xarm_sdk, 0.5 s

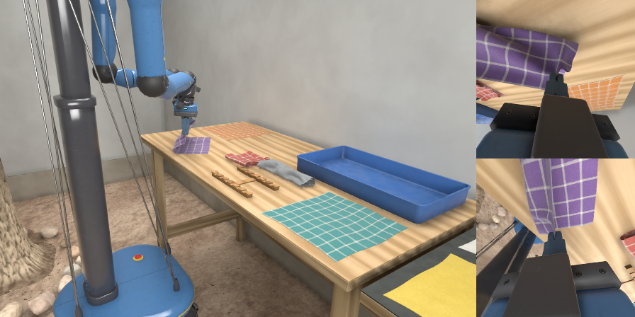R 305 33 96, -3 6 -100, 86 -51 -6, 2. L 411 218 97, 26 -15 -95, 52 85 1, 2. Base. Camera -301 -1316 478, 52 79 -32, 84 -54 1
right.set_servo_cartesian([304.5, 32.7, 95.9, -176.8, -2.0, 58.9])
right.set_gripper_position(17)
left.set_servo_cartesian([410.6, 218.0, 96.6, 179.6, 17.7, 148.3])
left.set_gripper_position(23)
base.move(0.0, 0.0, 0.0)

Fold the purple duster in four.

right.set_servo_cartesian([322.2, 22.1, 78.8, -181.1, -0.9, 58.8])
right.set_gripper_position(0)
left.set_servo_cartesian([429.6, 205.9, 79.4, 179.5, 14.7, 148.6])
left.set_gripper_position(0)
